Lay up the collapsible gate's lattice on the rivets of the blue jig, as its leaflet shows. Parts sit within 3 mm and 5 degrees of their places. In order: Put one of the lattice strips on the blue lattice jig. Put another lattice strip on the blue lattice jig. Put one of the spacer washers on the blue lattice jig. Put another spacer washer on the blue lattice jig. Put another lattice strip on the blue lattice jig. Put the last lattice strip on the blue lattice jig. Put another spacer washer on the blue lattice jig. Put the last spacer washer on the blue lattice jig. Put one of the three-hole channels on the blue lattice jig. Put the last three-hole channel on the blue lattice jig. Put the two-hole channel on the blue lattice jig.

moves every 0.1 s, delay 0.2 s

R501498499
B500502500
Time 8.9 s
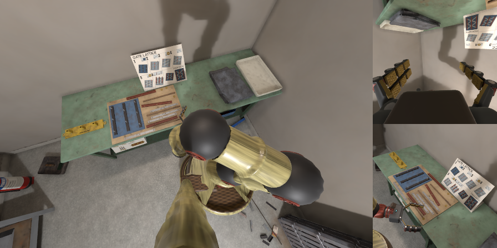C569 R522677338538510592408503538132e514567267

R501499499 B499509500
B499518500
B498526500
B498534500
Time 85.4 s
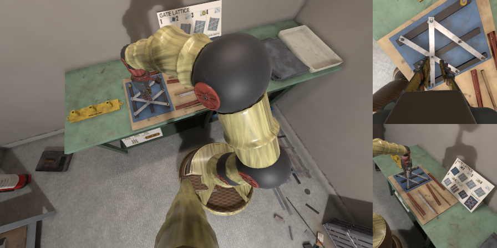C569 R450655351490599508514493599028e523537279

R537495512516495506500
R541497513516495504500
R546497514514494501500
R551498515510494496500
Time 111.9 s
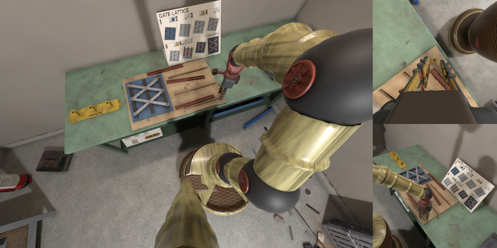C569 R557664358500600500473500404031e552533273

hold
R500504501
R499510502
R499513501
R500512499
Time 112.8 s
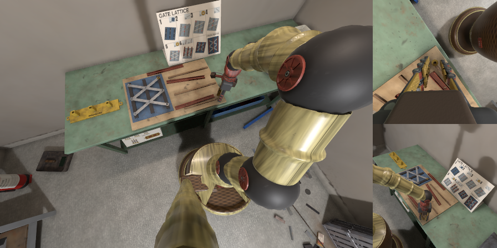C569 R557671358500600500473500404031e552535277

hold
hold
R501499499500500500483
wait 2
Re499504497
hold
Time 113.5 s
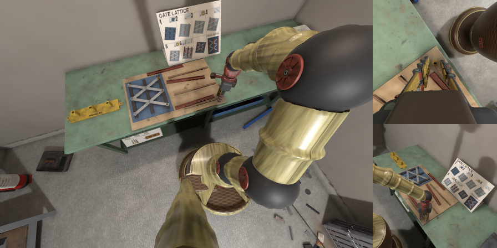C569 R557671358500600500473500404031e552535278

hold
hold
hold
hold
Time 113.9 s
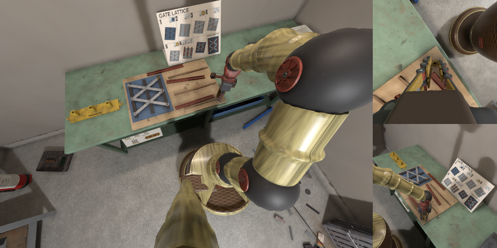C569 R557671358500600500473500404018e552536278

R500498499
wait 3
R502498499
R505498499
R507498498
R509498498
R509499498
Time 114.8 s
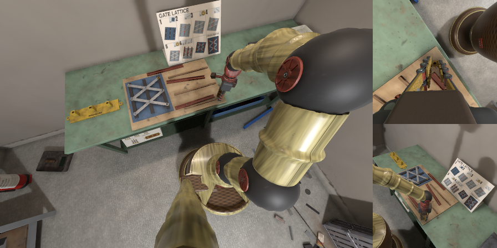C569 R557671358500600500473500404018e552535278

R507499498
R504499499
hold
hold
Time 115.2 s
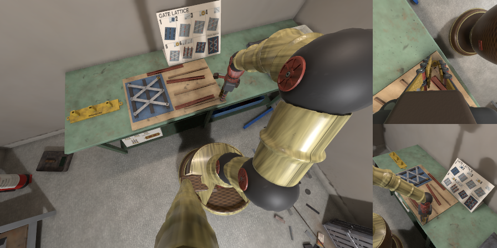C569 R560671358499600500473500404018e553535277

hold
hold
R500499499501500500510
hold
hold
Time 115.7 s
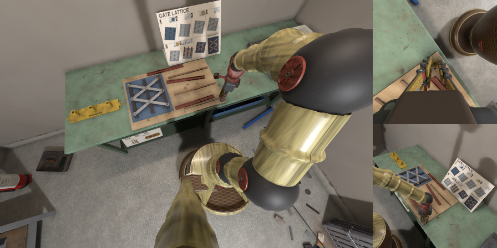C569 R561671358500600500473500404018e553536277

hold
hold
hold
hold
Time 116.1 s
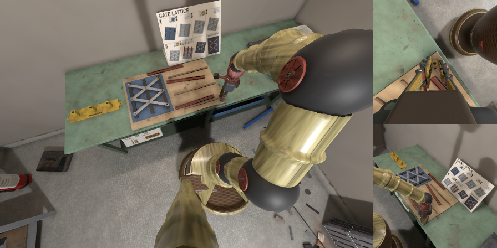C569 R561671358500600501473500404023e553535277

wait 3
R500499500
R499500500
R499501500
hold
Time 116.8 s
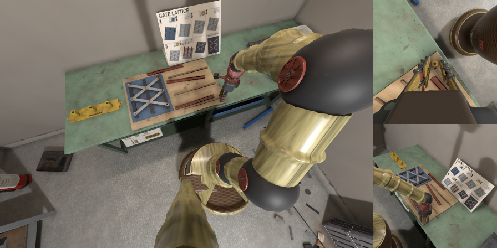C569 R560672358500600501473500404028e553535277

R501500500
R501500499500501500500
hold
hold
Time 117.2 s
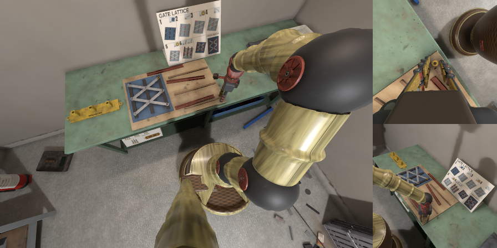C569 R560672358500600500473500404028e553536278

R501500500500500499484
hold
R501500499500500500500
hold
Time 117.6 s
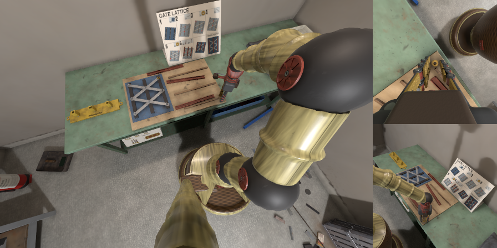C569 R560672358501600500473500404028e553536278

hold
hold
hold
hold
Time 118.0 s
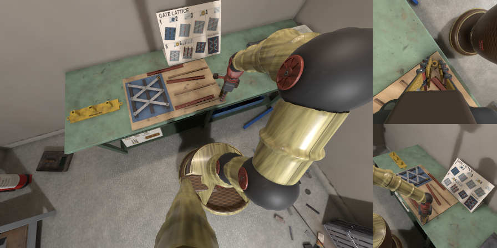C569 R560672358500600500473500404018e553536278

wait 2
R500487499
R500475499501499500500
R498466499505494499500
R495466498509488499500
